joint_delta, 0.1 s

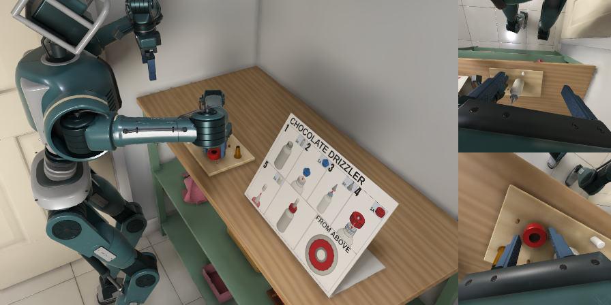R joints 92 21 -109 96 -90 72 -156, 442 -57 33, 0 0 -100, -77 64 0, 54. L joints 98 26 -57 124 -62 115 -74, 275 88 309, 0 0 -100, 0 100 0, 110. Torso joints 416. Base. Camera 103 -1169 965, 26 73 -63, 94 -33 0

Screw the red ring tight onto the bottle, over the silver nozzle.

R500500500500500500500483
